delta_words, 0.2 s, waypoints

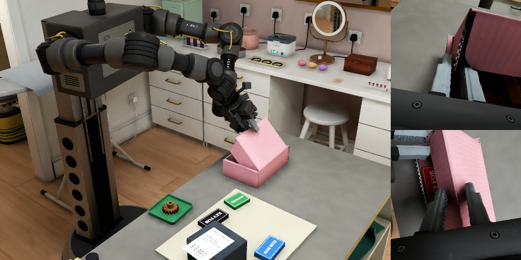R 180 728 1367, 52 83 18, 73 -33 -59, 26. L 236 791 1441, 73 31 -61, -64 2 -77, 13. Base. Camera 881, -1 47 88, 100 2 0

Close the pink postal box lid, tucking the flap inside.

R down 4 near 1 tipaway 0 close 2 L left 22 up 4 away 20 tipaway 0 B500500500
